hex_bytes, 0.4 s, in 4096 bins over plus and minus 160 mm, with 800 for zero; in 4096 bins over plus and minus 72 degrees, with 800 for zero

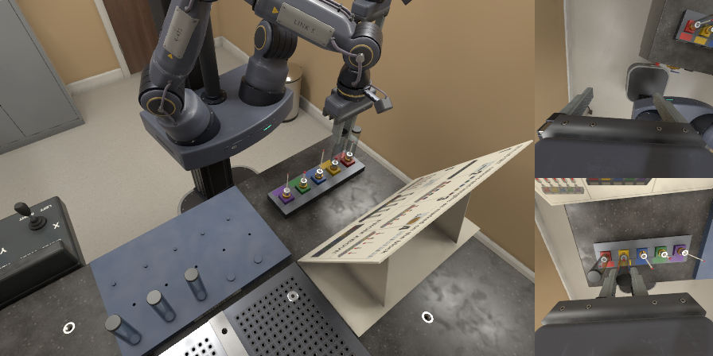R 178 510 564, 0 100 0, -82 0 -58, 25. L 265 426 848, 0 100 0, -74 0 -67, 110. Base. Camera 664, 0 77 64, 100 0 0

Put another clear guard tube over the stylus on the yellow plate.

7FD7FF8CE800800800FFF800800800800800800000800800800
